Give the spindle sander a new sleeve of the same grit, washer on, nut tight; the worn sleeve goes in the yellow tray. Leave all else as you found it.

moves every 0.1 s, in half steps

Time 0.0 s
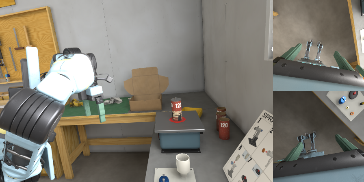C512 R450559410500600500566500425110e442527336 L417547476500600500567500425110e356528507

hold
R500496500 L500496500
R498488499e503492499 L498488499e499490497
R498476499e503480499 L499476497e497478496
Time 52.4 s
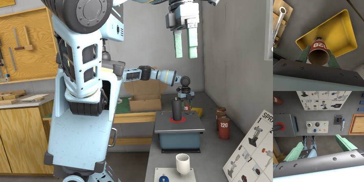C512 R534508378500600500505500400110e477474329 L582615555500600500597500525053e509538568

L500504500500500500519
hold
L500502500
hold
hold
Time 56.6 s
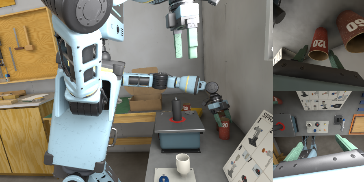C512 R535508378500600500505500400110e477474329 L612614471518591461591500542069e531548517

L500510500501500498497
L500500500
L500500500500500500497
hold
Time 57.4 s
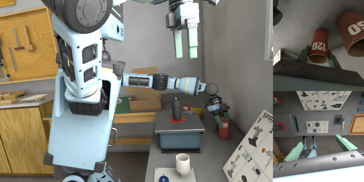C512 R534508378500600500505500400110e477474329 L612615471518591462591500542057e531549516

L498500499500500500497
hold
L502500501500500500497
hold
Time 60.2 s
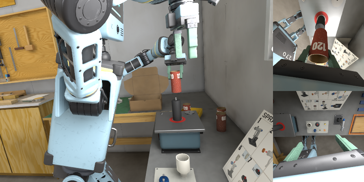C512 R534508378500600500505500400110e477474329 L546540476483591461591499458053e513512558

L487534500
L500528500
hold
L500500500
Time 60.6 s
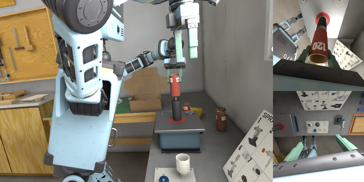C512 R535508378500600500505500400110e477474329 L546545476482591462591500458053e513514560

hold
hold
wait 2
L500516500
L500532500
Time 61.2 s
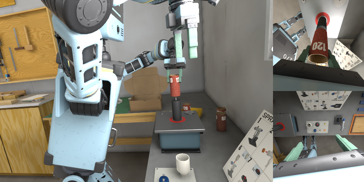C512 R534508378500600500505500400110e477474329 L546546476482591462591500458053e513515560

L502536501
L502530501
L500530500
L498532499
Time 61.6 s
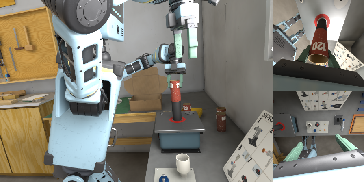C512 R535508378500600500505500400110e477474329 L546553476482591462591500458053e514518561

L500546500
L500562500
L500574500
L500578500e499530506
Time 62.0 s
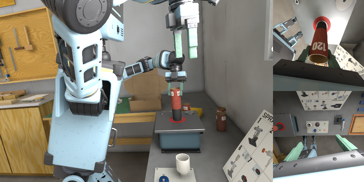C512 R534508378500600500505500400110e477474329 L546566476482591462591500458053e514525562

L500572500
L500562500
L500546500
L500534500
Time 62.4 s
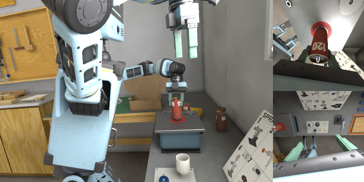C512 R535508378500600500505500400110e477474329 L546579476482591462591500458053e514530563

L500518500
L500508500500500500519
hold
hold
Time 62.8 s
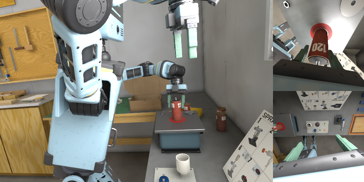C512 R534508378500600500505500400110e477474329 L546582476482591462591500458072e514532563

hold
hold
L500498500
hold
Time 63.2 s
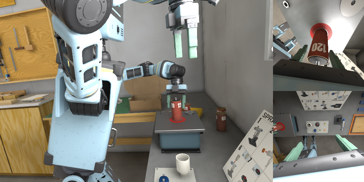C512 R534508378500600500505500400110e477474329 L546582476482591462591500458072e514532563

hold
L500476500
L500450500
L505428504
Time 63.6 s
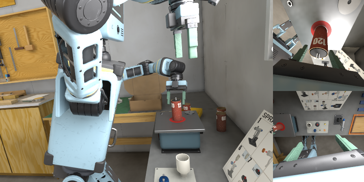C512 R534508378500600500505500400110e477474329 L546575476482591462591500458072e514529563

L512424512503500499500e501460494
L539450534517500492500e503456488
L563492558532500484503
L574520568537500482500
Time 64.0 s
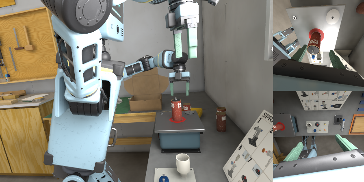C512 R534508378500600500505500400110e477474329 L556567485490597476591499458075e514521561

L574532568536500484500
L569546566534500485500
L558558556529500485500
L535572534518500491500e508518493
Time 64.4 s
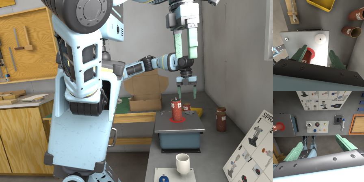C512 R535508378500600500505500400110e477474329 L569577498500600499591500458075e517521557

L514578513e506526496
L504568502
L500550500
L500528500
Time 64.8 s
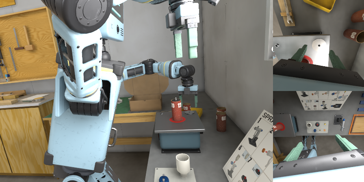C512 R535508378500600500505500400110e477474329 L570591499500600500591500458075e518527556

L500510500
hold
hold
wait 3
L501518498
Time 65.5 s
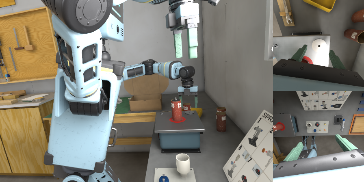C512 R534508378500600500505500400110e477474329 L570591499500600500591500458075e518527556

L503534499500500500493
L503542499
L502536501
L500522500
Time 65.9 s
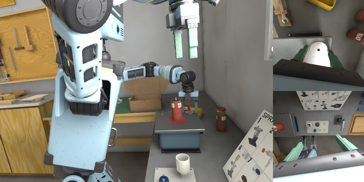C512 R535508378500600500505500400110e477474329 L570599499500600500591500458068e519531556

L500506500
hold
L500500500500500500484
hold
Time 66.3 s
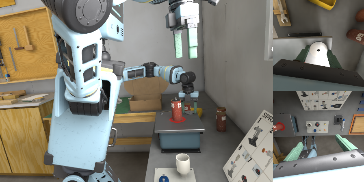C512 R534508378500600500505500400110e477474329 L571600499500600500591500458056e519532555

hold
hold
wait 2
L500472500
L500440500e496464503
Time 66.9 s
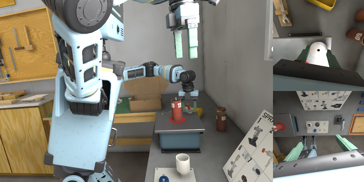C512 R535508378500600500505500400110e477474329 L571596499500600500591500458056e519531556

L500412500
L498400499
L495394496
L486400487
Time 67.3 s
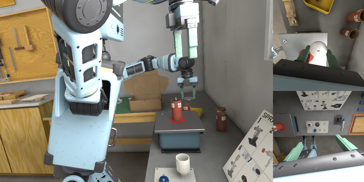C512 R535508378500600500505500400110e477474329 L570574498500600500591499458056e518521556

L464420468e494454495
L440446450
L425472438
L422490435
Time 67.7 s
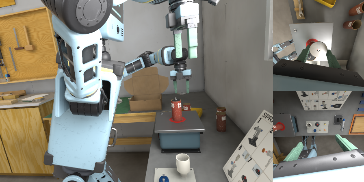C512 R534508378500600500505500400110e477474329 L556564487500600500591500458056e517514554

L433498444
L447498457
L472500476
L491500491
